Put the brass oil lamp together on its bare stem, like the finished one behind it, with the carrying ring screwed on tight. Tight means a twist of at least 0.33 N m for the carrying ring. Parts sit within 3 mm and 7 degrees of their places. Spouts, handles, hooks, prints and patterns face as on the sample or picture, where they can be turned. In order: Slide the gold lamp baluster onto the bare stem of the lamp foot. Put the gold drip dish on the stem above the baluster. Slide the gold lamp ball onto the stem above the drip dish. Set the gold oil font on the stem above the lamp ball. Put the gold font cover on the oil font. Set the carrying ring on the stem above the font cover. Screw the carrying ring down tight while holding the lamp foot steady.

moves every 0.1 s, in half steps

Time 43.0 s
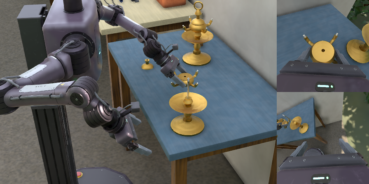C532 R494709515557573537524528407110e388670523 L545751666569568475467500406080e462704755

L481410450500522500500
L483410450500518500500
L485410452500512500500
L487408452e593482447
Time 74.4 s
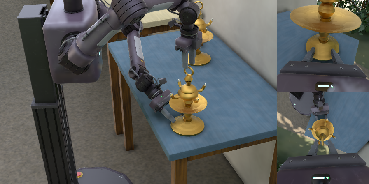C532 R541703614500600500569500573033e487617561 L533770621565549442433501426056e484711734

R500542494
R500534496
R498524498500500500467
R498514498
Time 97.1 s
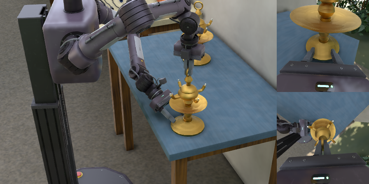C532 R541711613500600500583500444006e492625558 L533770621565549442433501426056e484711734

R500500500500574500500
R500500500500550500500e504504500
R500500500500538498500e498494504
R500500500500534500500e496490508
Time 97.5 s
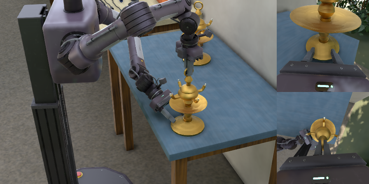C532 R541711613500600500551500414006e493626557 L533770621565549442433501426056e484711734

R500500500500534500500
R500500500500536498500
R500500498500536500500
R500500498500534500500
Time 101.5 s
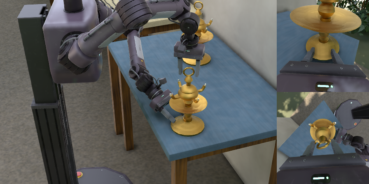C532 R541712613500600500403500525056e490620561 L533770621565549442433500426056e484711734

R498500498500394500500
R498500498500394500500e502504500
R500498500500394500500
R500500498500394500500e502502502
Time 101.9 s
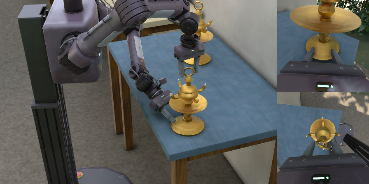C532 R541712613500600500415500447056e489619561 L533770621565549442433500426056e484711734

R498500498500394500500
R498500498500392500500e504502500
R500498500500392500500e506506496
R500500498500394500500
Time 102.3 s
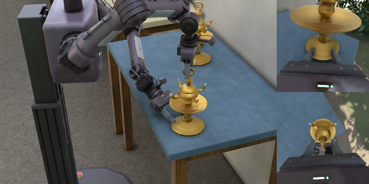C532 R541712613500600500481500402056e489619561 L533770621565549442433500426056e484711734

R498500498500394500500e500500502
R498500500500392500500
R500500498500394500500e504504500
R500498498500394500500
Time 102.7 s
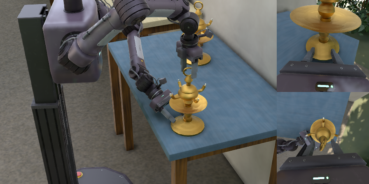C532 R541712614500600499558499419056e489619562 L533770621565549442433500426056e484711734

R498500496500394500500e502504498
R498500498500394500500e506508496
R498500498500394500500
R500500500500392500500e500498504
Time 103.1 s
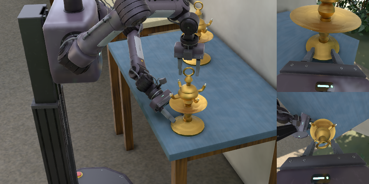C532 R541712613501600500599499486056e488618561 L533770621565549442433500426056e484711734

R498500500500394500500e502502504
R500500498500394502500e504504500
R498500498500394500500
R498500498500394500500
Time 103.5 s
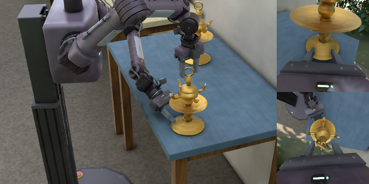C532 R541712613500600500578500563056e488618562 L533770621565549442433500426056e484711734

R498498498500396500500
R500498498500416500500e484480524
R500500500500438500460e469462548
R500500498500462500460e465460552
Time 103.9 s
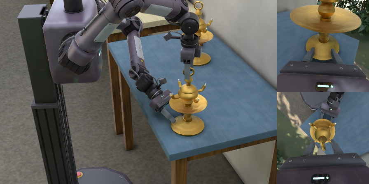C532 R541712614500600500524500597056e483612568 L533770621565549442433500426056e484711734

R498498496500480500460e476476536
hold
R500500498500498500460
R500500498500500500463
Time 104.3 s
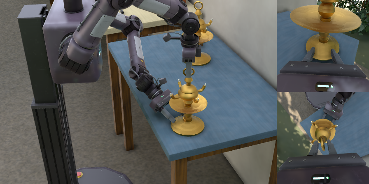C532 R541712613500600500515500599023e480609573 L533770621565549442433500426056e484711734

hold
hold
hold
hold
hold
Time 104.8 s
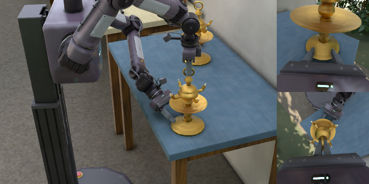C532 R541712613500600500516500599006e480609573 L533770621565549442433500426056e484711734

R498500500500522500500
R498500500500550500500
R498500500500576500500e520518474
R498500500500596500500e535536458
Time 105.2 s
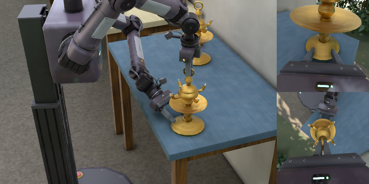C532 R541712613500600500548500588006e482611570 L533770621565549442433500426056e484711734

R500500500500606500500e547552449
R500500500500608498500
R500500500500610498500
R500500500500610498500
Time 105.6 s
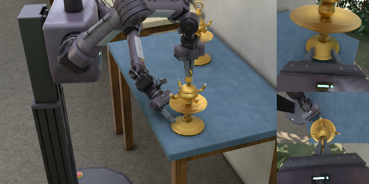C532 R541712613500600500593500536006e489619561 L533770621565549442433500426056e484711734

R500500500500608498500
R500500500500608498500
R500500500500608498500e510516494
R500500500500602500500
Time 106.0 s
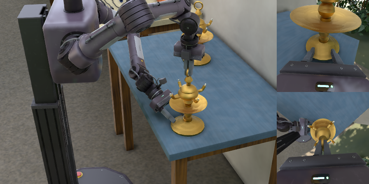C532 R541712613500600500585500447006e492624558 L533770621565549442433500426056e484711734

R500500500500578500500
R500500500500552500500
R500500500500538500500
R500500500500534500500
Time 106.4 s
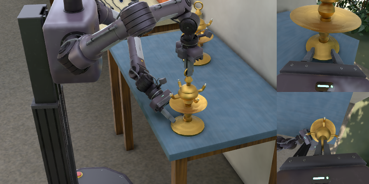C532 R541712613500600500552500415006e494626557 L533770621565549442433500426056e484711734

R500500500500534500500e498496504
R500500500500540500500e494488508
R500500500500566500500
R500500500500592500500e502500502
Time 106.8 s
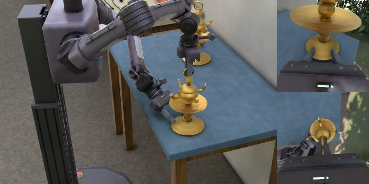C532 R541712613500600500518500402006e493626557 L533770621565549442433500426056e484711734

R500500498500604500500
R500500498500606500500e504506500
R500500498500608500500e500496506
R500500498500602500500e500496506
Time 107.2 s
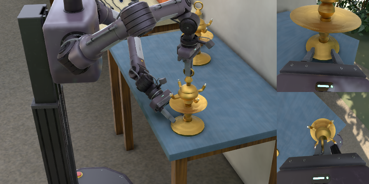C532 R541712613500600500442500419006e493626557 L533770621565549442433500426056e484711734

R500500498500578500500
R500500498500550500500
R500500498500538500500e500496506
R500500498500536500500e494488510
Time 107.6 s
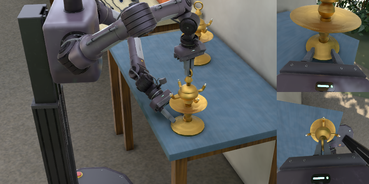C532 R541712613500600500413500450006e494626557 L533770621565549442433500426056e484711734

R500500498500534500500
R500500498500536500500
R500500498500544500500
R500500498500550500500e500498504
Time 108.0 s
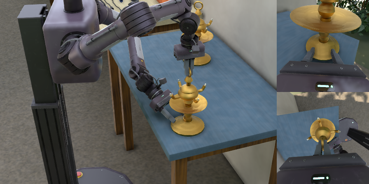C532 R541712613500600500402500482006e494627557 L533770621565549442433500426056e484711734

R500500498500552500500e496490508
R500500498500550500500
R500500498500538500500
R500500498500524500500
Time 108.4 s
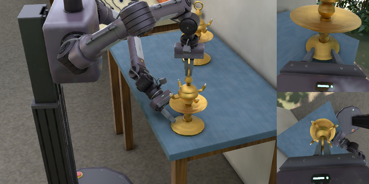C532 R541712613500600500401500517006e493626557 L533770621565549442433500426056e484711734

R500500498500518500500
R500500498500518500500
R500500498500518500500e498496504
R500500498500520500500
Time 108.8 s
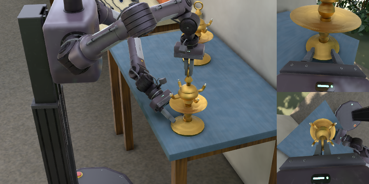C532 R541712613500600500405500531006e494626557 L533770621565549442433500426056e484711734

R500500498500532500500e496492506
R500500498500546500500
R498500498500552500500
R498500498500554500500e506506500
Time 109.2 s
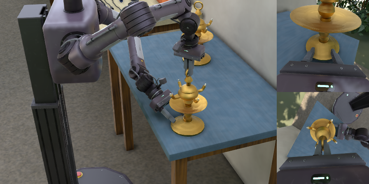C532 R541712613500600500419500559006e494626557 L533770621565549442433500426056e484711734

R498500498500554500500e498494506
R498500498500552500500
R498500498500552500500e502502502
R498500498500554500500
